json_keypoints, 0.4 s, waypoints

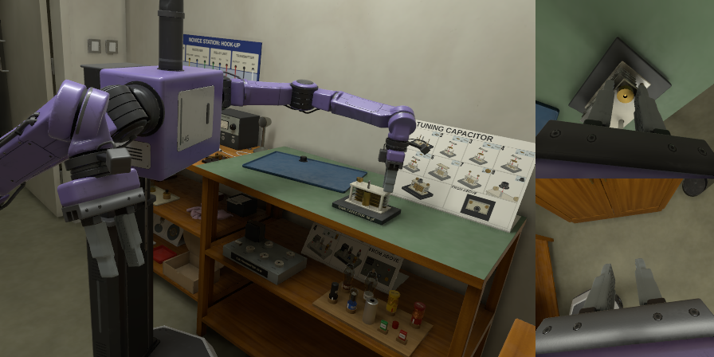R 303 -551 200, 39 -14 -91, -33 -95 1, 31. L 641 326 98, -1 0 -100, 11 -99 0, 31. Base. Camera 622 -971 511, -27 91 -32, 95 31 9
{"right": {"points": [255.3, -533.8, 309.4, 310.9, -527.2, 200.2, 294.4, -575.0, 200.7]}, "left": {"points": [642.1, 326.4, 218.5, 644.0, 301.0, 98.5, 638.5, 351.3, 98.5]}, "base": [0.0, 0.0, 0.000]}

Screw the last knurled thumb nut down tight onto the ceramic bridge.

{"right": {"points": [255.5, -534.1, 309.2, 311.0, -527.4, 200.0, 294.5, -575.3, 200.4]}, "left": {"points": [641.6, 324.8, 218.8, 662.6, 311.7, 98.7, 619.0, 337.2, 98.9]}, "base": [0.1, 0.0, 0.000]}
